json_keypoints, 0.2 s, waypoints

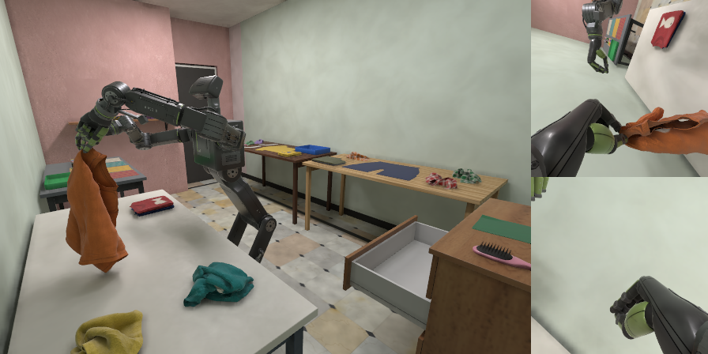R 603 -98 1206, 60 15 -78, 76 20 62, 0, tips 12 44 119, 23 50 126, 3 50 126, -13 51 122, -28 53 110. L 601 222 1240, 58 0 -81, 0 100 1, 0, tips 15 -41 125, 16 -56 127, 6 -45 63, -10 -43 56, -22 -42 51. Base. Camera 634 1254 1370, -57 -77 -27, -80 60 -2
{"right": {"points": [530.5, -115.8, 1300.0, 595.5, -100.4, 1199.8, 610.7, -96.4, 1212.2], "thumb": [11.6, 44.2, 119.5], "index": [23.4, 49.6, 125.5], "middle": [2.8, 50.4, 126.0], "ring": [-12.7, 51.3, 122.1], "little": [-27.7, 52.8, 109.6]}, "left": {"points": [531.0, 221.8, 1338.2, 600.6, 232.3, 1240.5, 600.6, 212.3, 1240.4], "thumb": [15.0, -41.4, 125.0], "index": [16.0, -56.0, 126.6], "middle": [6.5, -45.0, 62.5], "ring": [-10.0, -42.8, 55.9], "little": [-22.0, -42.1, 50.8]}, "base": [0.0, 0.0, 0.000]}

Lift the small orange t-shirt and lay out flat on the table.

{"right": {"points": [530.4, -115.9, 1300.1, 595.3, -100.4, 1199.9, 610.5, -96.4, 1212.4], "thumb": [9.6, 44.2, 119.5], "index": [23.2, 49.5, 125.1], "middle": [2.9, 49.6, 125.7], "ring": [-12.7, 51.3, 122.0], "little": [-27.7, 52.9, 109.6]}, "left": {"points": [530.9, 221.7, 1338.3, 600.6, 232.2, 1240.7, 600.5, 212.2, 1240.6], "thumb": [20.0, -81.4, 102.0], "index": [25.6, -13.7, 101.1], "middle": [6.5, -44.9, 62.4], "ring": [-10.1, -43.1, 55.8], "little": [-21.7, -42.1, 50.7]}, "base": [0.0, -0.1, 0.000]}
